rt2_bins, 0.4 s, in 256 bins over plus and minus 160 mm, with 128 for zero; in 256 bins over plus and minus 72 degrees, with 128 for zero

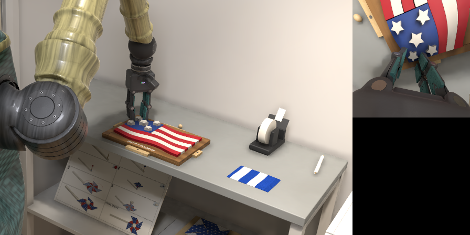R 770 -274 41, 1 0 -100, -51 86 -1, 32. Camera -892 -555 782, 91 8 -40, 13 -99 10

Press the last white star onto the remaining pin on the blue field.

0 125 129 132 128 128 128 191
